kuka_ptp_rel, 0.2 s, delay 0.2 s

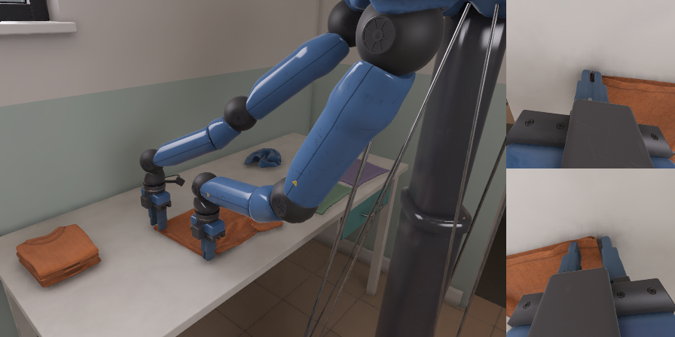R joints 2 42 23 0 -66 -55, 625 -240 823, 0 0 -100, 79 -61 0, 33. L joints -42 21 60 0 -81 95, 429 -101 818, 0 0 -100, 80 -60 0, 4. Torso joints 790. Base. Camera 232 776 1484, 7 -91 -40, -100 -9 2

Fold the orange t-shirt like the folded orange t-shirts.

R: PTP_REL {A1 0.00, A2 1.07, A3 -2.55, A4 0.00, A5 1.48, A6 0.01}
L: GRIP(0.0)
